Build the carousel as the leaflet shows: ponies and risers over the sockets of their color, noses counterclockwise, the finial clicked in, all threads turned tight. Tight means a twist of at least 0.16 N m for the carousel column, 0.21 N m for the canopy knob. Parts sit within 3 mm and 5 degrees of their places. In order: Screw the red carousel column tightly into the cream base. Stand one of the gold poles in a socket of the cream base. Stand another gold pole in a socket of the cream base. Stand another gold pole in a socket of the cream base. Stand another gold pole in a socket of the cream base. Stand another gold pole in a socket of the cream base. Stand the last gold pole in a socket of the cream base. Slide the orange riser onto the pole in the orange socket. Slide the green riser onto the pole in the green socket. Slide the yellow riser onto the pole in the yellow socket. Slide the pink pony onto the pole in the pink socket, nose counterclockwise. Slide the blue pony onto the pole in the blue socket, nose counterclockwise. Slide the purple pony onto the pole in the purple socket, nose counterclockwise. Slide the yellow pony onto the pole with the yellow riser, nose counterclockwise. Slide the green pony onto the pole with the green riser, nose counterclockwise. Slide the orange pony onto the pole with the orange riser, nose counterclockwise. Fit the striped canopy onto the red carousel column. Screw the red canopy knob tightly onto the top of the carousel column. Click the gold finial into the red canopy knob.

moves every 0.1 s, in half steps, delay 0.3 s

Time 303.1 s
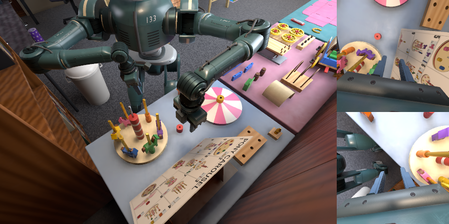C555 R465653391519598504516501401042e376598381 L516638330502600501560499420035e566581380

R611516539504450491500 Le505504504
R601514536503456492500 L500502500500500500500
R586512529504462495500
R572512524504474495500
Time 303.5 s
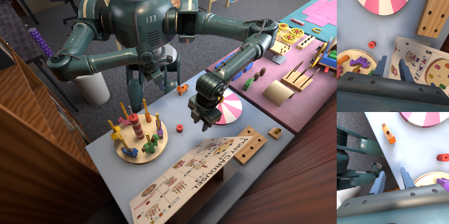C555 R492656401522596515555501416042e406603374 L525644333500600500559499419035e577585388

R566518519
R551522516
R527524508498500499500
R509520502
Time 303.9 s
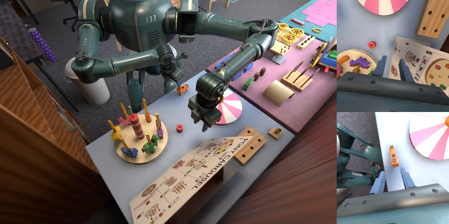C555 R508659407522595522570500428042e423607375 L525644333500600500559499419035e577585387

R501512498500500500500
hold
hold
R500500500
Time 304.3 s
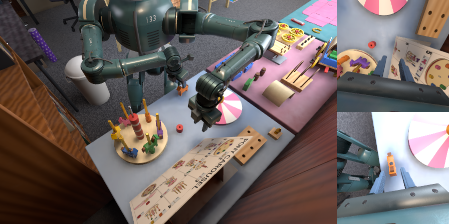C555 R512663408522595521570500429042e426608376 L525644333500600500559499419035e577585387

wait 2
R499510504
R498524506500498500500
R497542508
R498554506
R499548502
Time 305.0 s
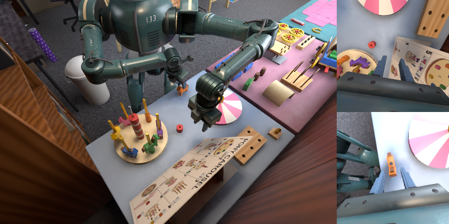C555 R512665408521595521570500429042e427610376 L525644333500600500559499419035e577585387

R500534500
R500516500
R499506502
hold
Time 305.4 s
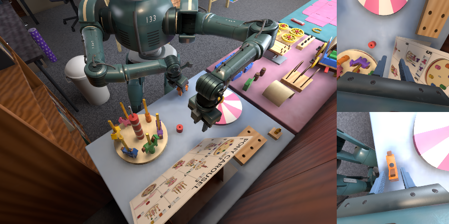C555 R511675409522595521570500429042e427614377 L525644333500600500559499419035e577585387

R500500500500500500460
R500500500500500500460
R500500500500500500461
hold
hold
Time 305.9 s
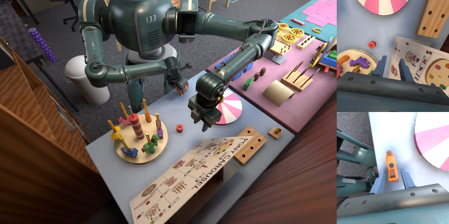C555 R511676409522595521570500429035e427615377 L525644333500600500559499419035e577585387

hold
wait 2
R500484500
R498466499500502500500
R492440491500508500500
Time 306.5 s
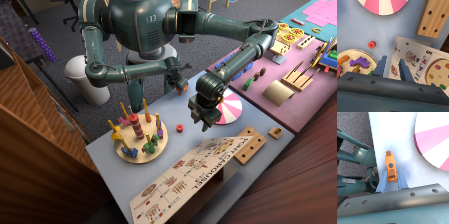C555 R511676409522595521570500429022e427615377 L525644333500600500559499419035e577585387

R482420481500516500500
R462408467500532500500
R446406452500544500500
R435410441501554498500
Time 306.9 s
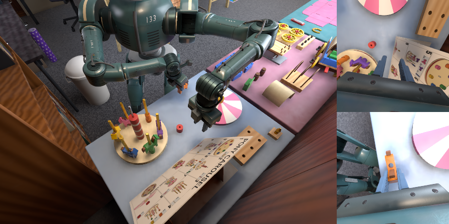C555 R510667408522595520568500426022e424609376 L525644333500600500559499419035e577585387

R428416436501560498500
R425422433502562501500
R423424432502562501500
R422424431500564500500
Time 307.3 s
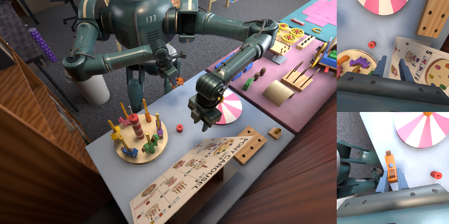C555 R498648397528595512540500408022e406598374 L525644333500600500559500419035e577585387

R422426431500562500500
R431434438502556501500
R440444447502548501500
R451460458499532502500
